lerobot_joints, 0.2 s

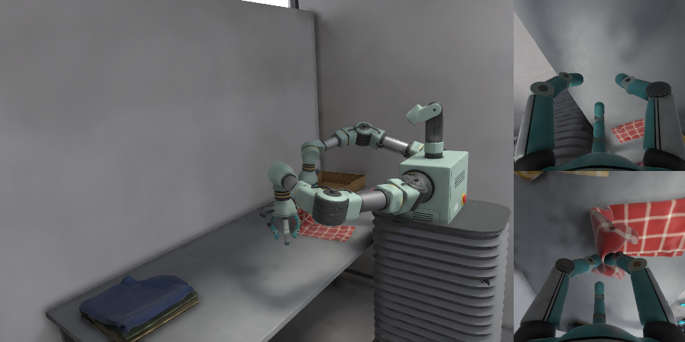R joints 113 -2 -113 70 -94 87 68, 569 61 929, 16 1 -99, -88 45 -14, 34, tips 0 -5 144, 10 9 146, -50 29 147. L joints 117 77 -106 107 -123 121 0, 400 454 929, 0 -1 -100, 98 20 0, 55, tips 0 35 147, 31 -18 146, -31 -18 146. Torso joints 254. Base. Camera -368 1459 1492, 64 -73 -24, -76 -64 -8
{"right_j1.pos": 112.7, "right_j2.pos": -1.7, "right_j3.pos": -112.7, "right_j4.pos": 69.9, "right_j5.pos": -94.2, "right_j6.pos": 87.0, "right_j7.pos": 67.5, "right_grip.pos": 24, "right_thumb_x.pos": 0.0, "right_thumb_y.pos": -4.7, "right_thumb_z.pos": 144.2, "right_index_x.pos": 9.6, "right_index_y.pos": 8.6, "right_index_z.pos": 145.8, "right_middle_x.pos": -50.3, "right_middle_y.pos": 29.0, "right_middle_z.pos": 146.6, "left_j1.pos": 117.4, "left_j2.pos": 76.7, "left_j3.pos": -106.0, "left_j4.pos": 107.4, "left_j5.pos": -122.5, "left_j6.pos": 121.2, "left_j7.pos": 0.3, "left_grip.pos": 39, "left_thumb_x.pos": 0.0, "left_thumb_y.pos": 35.4, "left_thumb_z.pos": 146.8, "left_index_x.pos": 31.0, "left_index_y.pos": -17.7, "left_index_z.pos": 146.3, "left_middle_x.pos": -30.8, "left_middle_y.pos": -18.0, "left_middle_z.pos": 146.3, "t1.pos": 254.3, "forward.pos": 0.0, "left.pos": 0.0, "turn_left.pos": 0.0}

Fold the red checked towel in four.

{"right_j1.pos": 113.1, "right_j2.pos": -0.8, "right_j3.pos": -112.1, "right_j4.pos": 74.7, "right_j5.pos": -93.9, "right_j6.pos": 87.1, "right_j7.pos": 69.3, "right_grip.pos": 14, "right_thumb_x.pos": 0.0, "right_thumb_y.pos": 2.2, "right_thumb_z.pos": 140.0, "right_index_x.pos": -2.1, "right_index_y.pos": -0.9, "right_index_z.pos": 138.6, "right_middle_x.pos": -50.6, "right_middle_y.pos": 29.2, "right_middle_z.pos": 146.6, "left_j1.pos": 117.4, "left_j2.pos": 76.7, "left_j3.pos": -106.0, "left_j4.pos": 107.4, "left_j5.pos": -122.5, "left_j6.pos": 121.2, "left_j7.pos": 0.3, "left_grip.pos": 39, "left_thumb_x.pos": 0.0, "left_thumb_y.pos": 35.6, "left_thumb_z.pos": 146.9, "left_index_x.pos": 30.7, "left_index_y.pos": -17.9, "left_index_z.pos": 146.5, "left_middle_x.pos": -30.8, "left_middle_y.pos": -17.5, "left_middle_z.pos": 146.4, "t1.pos": 254.3, "forward.pos": 0.0, "left.pos": -0.1, "turn_left.pos": 0.0}
